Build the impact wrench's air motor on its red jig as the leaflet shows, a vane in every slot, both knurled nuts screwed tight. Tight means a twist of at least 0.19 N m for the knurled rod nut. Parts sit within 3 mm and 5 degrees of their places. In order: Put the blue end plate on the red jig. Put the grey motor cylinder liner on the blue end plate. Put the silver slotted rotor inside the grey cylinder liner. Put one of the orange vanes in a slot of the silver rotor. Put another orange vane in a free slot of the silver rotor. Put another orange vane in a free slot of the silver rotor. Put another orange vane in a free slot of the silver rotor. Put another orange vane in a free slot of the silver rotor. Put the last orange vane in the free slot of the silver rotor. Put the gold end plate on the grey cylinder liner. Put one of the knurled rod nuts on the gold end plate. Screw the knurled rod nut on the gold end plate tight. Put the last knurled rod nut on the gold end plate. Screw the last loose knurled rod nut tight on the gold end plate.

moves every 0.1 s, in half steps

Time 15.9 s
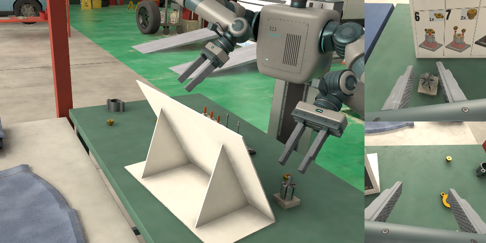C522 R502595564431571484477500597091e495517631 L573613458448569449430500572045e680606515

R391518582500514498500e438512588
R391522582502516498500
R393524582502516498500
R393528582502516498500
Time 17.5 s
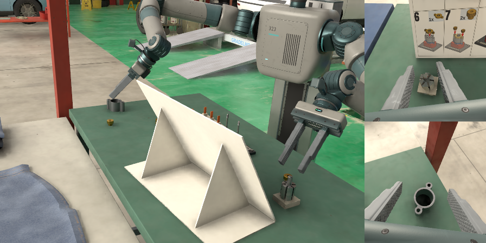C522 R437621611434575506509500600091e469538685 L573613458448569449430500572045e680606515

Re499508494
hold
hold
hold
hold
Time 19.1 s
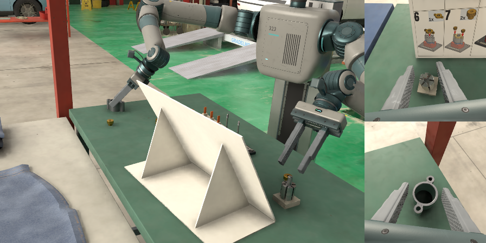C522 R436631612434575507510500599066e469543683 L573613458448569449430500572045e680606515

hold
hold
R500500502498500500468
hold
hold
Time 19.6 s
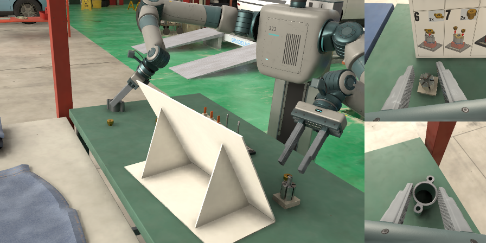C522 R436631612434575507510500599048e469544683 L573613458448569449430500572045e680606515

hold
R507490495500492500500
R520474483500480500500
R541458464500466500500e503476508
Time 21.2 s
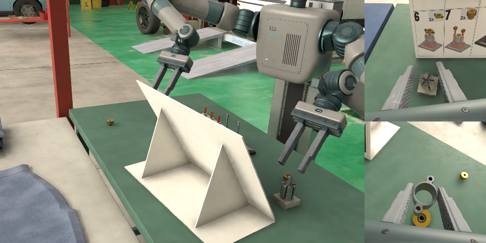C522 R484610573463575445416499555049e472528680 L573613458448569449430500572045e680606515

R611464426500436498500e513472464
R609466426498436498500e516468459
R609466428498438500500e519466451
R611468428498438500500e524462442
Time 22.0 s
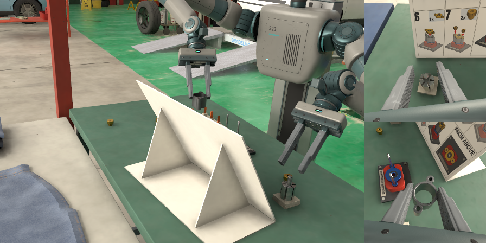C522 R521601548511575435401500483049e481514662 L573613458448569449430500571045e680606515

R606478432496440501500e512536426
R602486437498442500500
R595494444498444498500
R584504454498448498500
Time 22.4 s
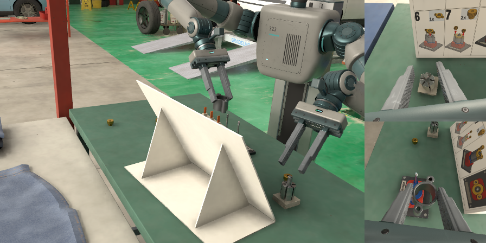C522 R539598537532575443413500451049e483521649 L573613458448569449430500571045e680606515

R564516469498458498500
R540522484498468498500
R518516495
hold
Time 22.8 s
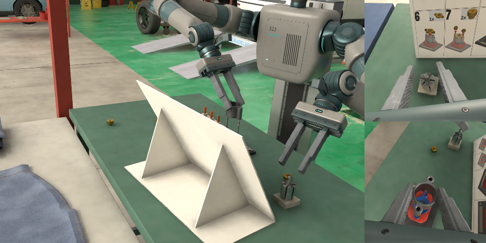C522 R547602532544575451425500434049e482534642 L573613458448569449430500572045e680606515

hold
R501496504
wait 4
R499496504
hold
hold
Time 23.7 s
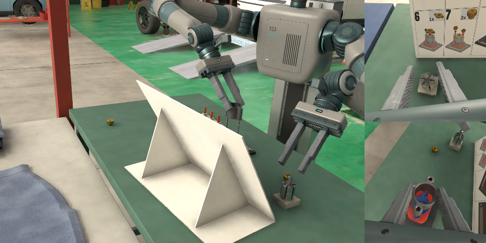C522 R547602532545574451426500433049e482535642 L573613458448569449430500572045e680606515

hold
R501498504 L500520498500498500484
L497540496
R501504504 L497554496
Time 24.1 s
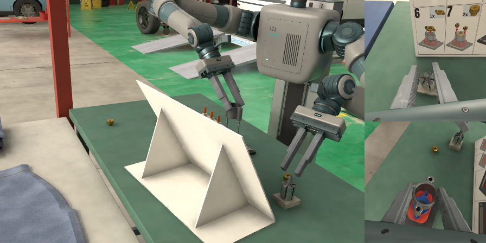C522 R547602532545574450426500433049e482535642 L573617457449569449430500571029e680607516

R501508504 L500546500
R501518504 L500528502
R501524504
R501534504
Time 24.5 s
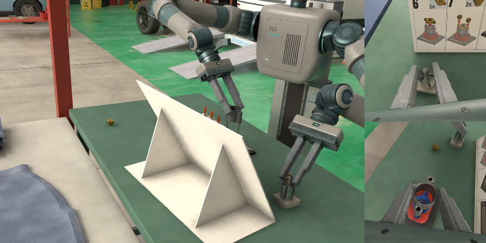C522 R547606532545574450426500433049e482536641 L573623457449569449430500571029e681610517

R501542504
R501550504 L500496502
R501554504
R501548504
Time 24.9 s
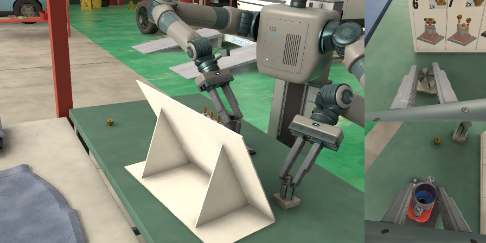C522 R547615532545574451426500433049e482541640 L573623457449569449430500571029e681610517

R501538504
R501522504
hold
R501500504
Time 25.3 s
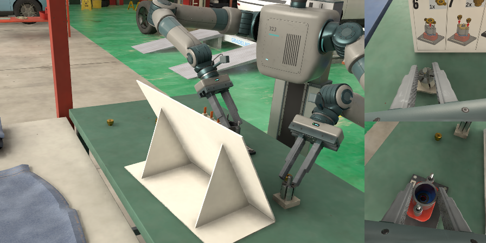C522 R547619532545574450426500433049e482544640 L573622457449569449430500571029e681610517

hold
hold
R501500504500500500514 L500498502500500500472
R501500504500500500511
hold
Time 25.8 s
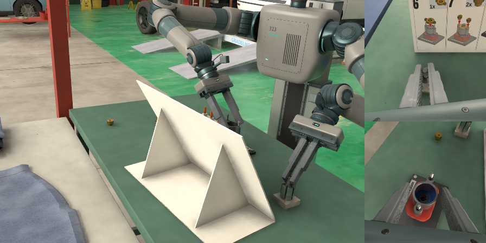C522 R547619532545574450426500433060e482544640 L573623457449569449430500571012e681610517

R500498502
R497486507 L499484504
R492464515e496480513 L497462508
R481446535 L488434528500508500500
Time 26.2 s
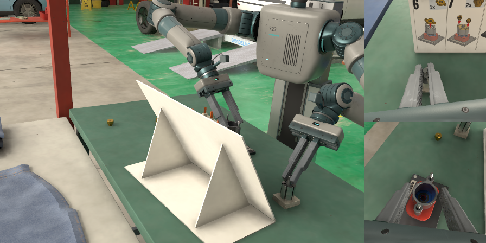C522 R547617533545574451426500433060e481543640 L573621457449569449430500571012e680609517

R466438561 L477414562500524500500
R452442586 L465410594498538500500
R443450599 L458416615498546500500
R440458605 L453426626500548502500
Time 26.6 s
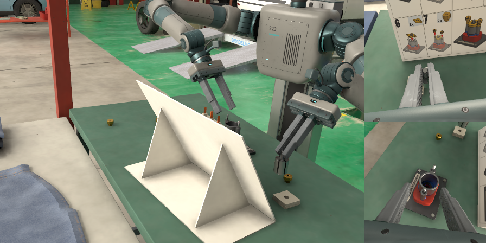C522 R540608545544574450425500433060e476537654 L568608469441569458443500582012e679604514

R440466605e466496618 L452434630500548502500
R438470606 L450442634500550500500
R438472606 L451448636500550500500
R440476605 L451452638500550500500
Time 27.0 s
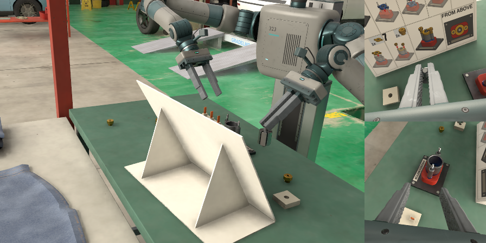C522 R529602562544574450425500433060e471537675 L559598491432569476468500595012e674600511

R443480599 L449458641500550502500
R452484586 L450466643500550500500
R463488568e498508571 L450478645500550500500
R476492546 L453494638500548500500
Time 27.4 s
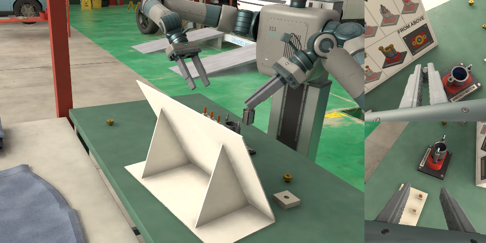C522 R521600576545574450425500433060e469539693 L552592512428569494492500600012e665599510

L458516629500546502500
L470534603502542502500
L484548569502534502500
R502498502 L493540535502524500500
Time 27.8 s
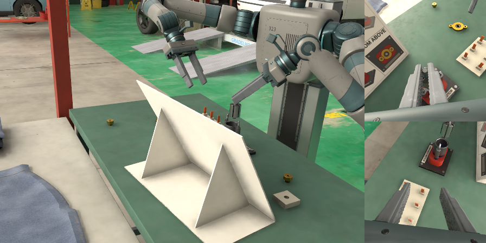C522 R519599580545574450426500433060e469539696 L545597533429569515521500598012e657603512

R502498502 L500526514500512500500e498522512
hold
hold
hold
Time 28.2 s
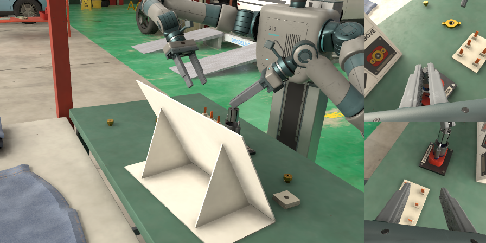C522 R519599580545574450426500433060e469539696 L544600535430569519526500597012e657606513

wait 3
R502498500 L502496500
R504498499 L504496499
hold
hold
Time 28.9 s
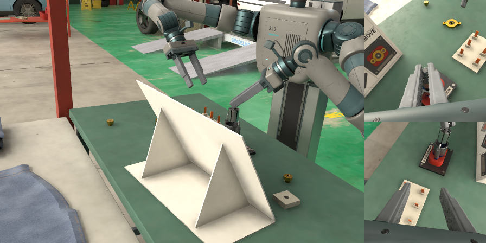C522 R519599580545574450426500433060e469539696 L544600534430569519526500597012e658606513

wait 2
L502498502
L502500500
L502504500
L502506500
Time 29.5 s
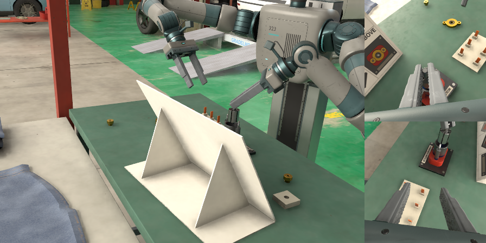C522 R519599580545574450426500433060e469539696 L544601534430569519526500597012e658606513

L502512502
L502518502
L502526502
L502532502
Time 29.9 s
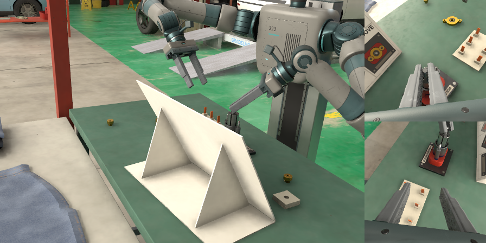C522 R519599580545574450426500433060e469539696 L544605534430569519526500597012e659608514

L502538502
L502542502
L502538502
L502532502
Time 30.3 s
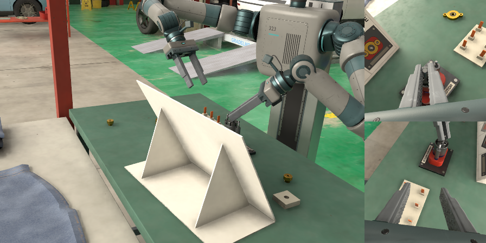C522 R519599580545574450426500433060e469539696 L544612534430569519526500597012e662612517

hold
L502506502
hold
hold
L502500502500500500515
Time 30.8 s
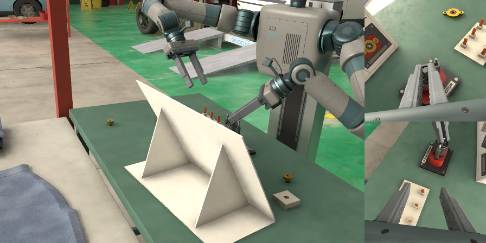C522 R519599580545574450426500433060e469539696 L544614534430569519526500597012e663613517

L502500500500500500511
hold
hold
L502498502
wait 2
R504502497503512504460 L507476495499498492500
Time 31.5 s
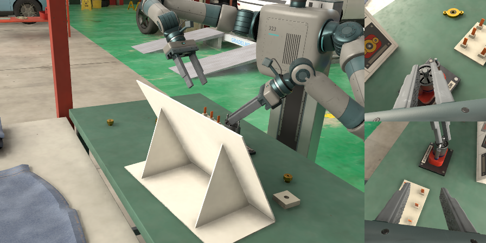C522 R519599580545574450426500433060e469539696 L545614534430569519526500597023e663613517

R503508493507526507460 L516454484496494484500
R507512489514540510460 L536440456494488475500
R506516487516548512488 L559448431493486467500
R508520487520554511500 L574468413493484465500
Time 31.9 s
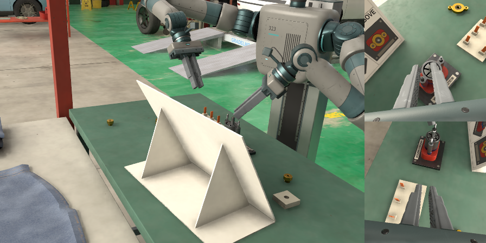C522 R519601578532579448414500448015e471531692 L549606528438578513520500598023e660603512

R510524486522560511500 L581488406493484463500
R512528486525566508500 L583508403495484462500
R512530486527572506500e536438384 L585520401494484460500e531438477
R512532486529576504500e543446375 L585530401496484460500e537432479
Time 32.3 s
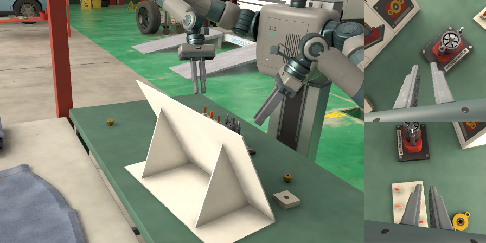C522 R521606576509588453402500483015e475519677 L563606512456590506511499599023e664592507

R514534488530578500500e548456370 L587538401496482460500e540428480
R517534490530578498500 L585546403496482460500e530436484
R517536493529576494500 L584552407496482460500e523448489
R518536495529574492500 L575560419499484462500e509466493
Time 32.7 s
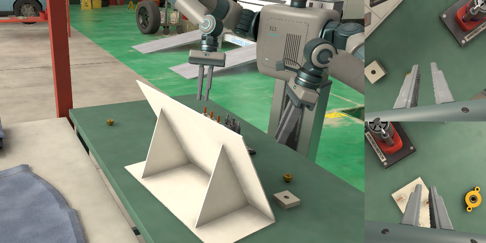C522 R524612573492595469404500528015e483513656 L577614495478597501501499600023e670581504

R518534495527572488500 L567566430499484464500e501470494
R518532497522568487500 L548564453500486470500e489482495
R516530498520564485500 L531556473499490476500
R514528502518558485500 L515536490500494484500
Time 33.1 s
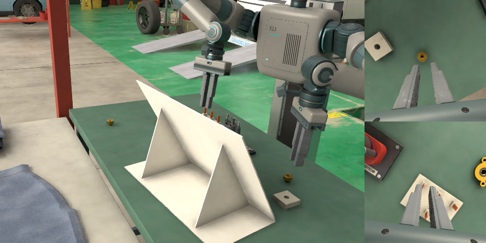C522 R527618572490599488423500564015e489514643 L587625485496600500493499600023e670577504

R510526503514554486500
R508522503512548486500
R508520503510542486500
R507514503507532489500
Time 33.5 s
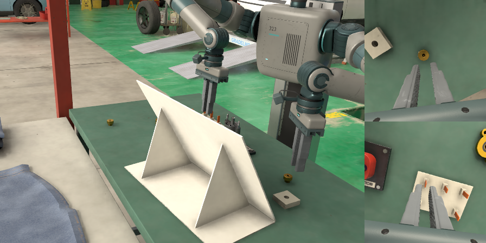C522 R528623572496600498445499584015e490518639 L587628484500600501492499600023e669578504

R505512503503522492500
R501508504501512496500
hold
R500500502
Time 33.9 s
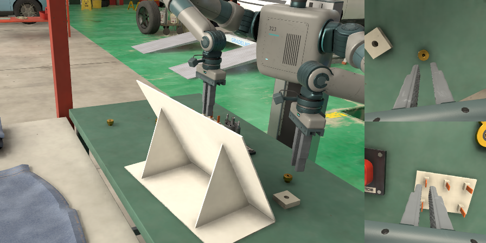C522 R529625572500600500454500589015e489520638 L587628484500600500492500600023e669578504

hold
hold
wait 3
R499498504 L499496504
hold
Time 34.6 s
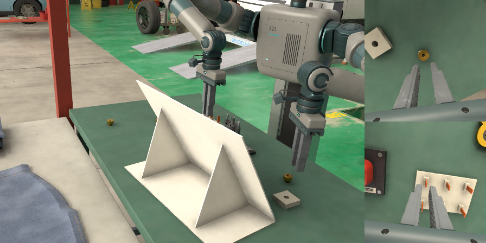C522 R529625572500600500454500589015e489520638 L587628484500600500492500600023e669578504

hold
R499498504 L499498504
hold
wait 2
R500510502500502500500
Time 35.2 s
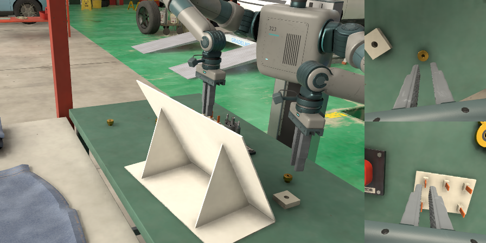C522 R528625572500600500454500589015e489520638 L587628485500600500492500600023e668578504

R500520502500504500500
R501526504
R501524504
hold
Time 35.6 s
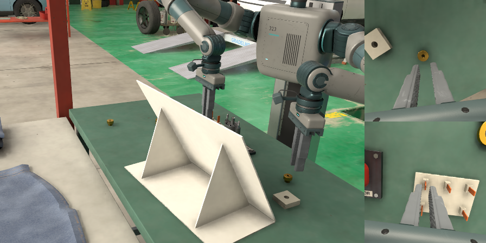C522 R528629573500600501455499590015e489523637 L587628485500600500492500600023e668578504

hold
hold
hold
R500498502498500500485
hold
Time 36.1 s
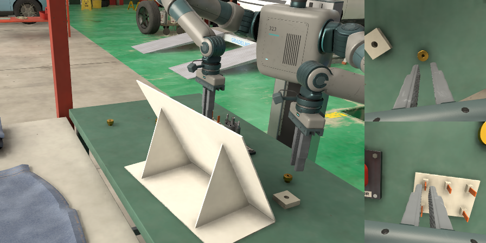C522 R528629573500600500455500590002e489523637 L587628485500600500492500600023e668578504

hold
hold
R500488502
R500468500
